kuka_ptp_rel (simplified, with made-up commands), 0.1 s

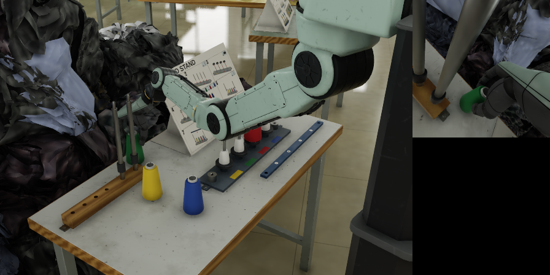R joints 13 45 48 23 -65 -40, 827 -82 850, 0 0 -100, 92 39 0, 40, tips 19 24 149, 31 83 150, 8 84 150, -13 49 76. Torso joints 638. Camera -336 761 1695, 60 -62 -51, -72 -69 -1

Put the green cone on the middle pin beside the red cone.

PTP_REL {A1 0.34, A2 -0.70, A3 3.18, A4 -0.34, A5 -2.36, A6 0.94}
GRIP(25.4)
SET_thumb({thumb_x -0.2, thumb_y -2.2, thumb_z 0.4})
SET_index({index_x 0.0, index_y 1.0, index_z 0.5})
